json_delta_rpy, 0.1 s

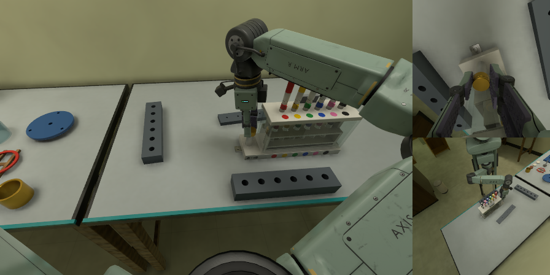R 657 103 94, 3 -17 -98, 99 14 0, 27. Base. Head 26 46. Camera 229 36 481, 62 30 -72, 44 -90 0

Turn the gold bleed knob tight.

{"arm": {"position": {"x": -1.4, "y": -0.8, "z": -0.1}, "rotation": {"roll": -0.3, "pitch": 0.2, "yaw": 8.9}, "grip": 0.35}}
